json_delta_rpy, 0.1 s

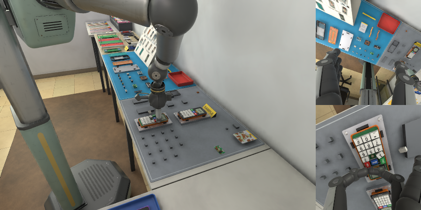R 317 -364 34, 1 1 -100, 58 81 2, 0, tips 0 -9 129, 23 103 129, 0 6 131, -23 102 130. L 595 52 429, 0 0 -100, 0 -100 0, 126, tips 0 76 145, 23 -74 147, 0 -74 147, -23 -74 147. Base. Camera -113 -866 557, 54 63 -56, 76 -65 0

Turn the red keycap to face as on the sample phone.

{"right": {"position": {"x": -0.9, "y": 0.6, "z": 0.6}, "rotation": {"roll": 0.0, "pitch": 0.0, "yaw": 1.2}, "grip": 0.07, "thumb": {"thumb_x": 0.0, "thumb_y": -4.0, "thumb_z": 0.2}, "middle": {"middle_x": 0.0, "middle_y": 3.4, "middle_z": -0.3}}}
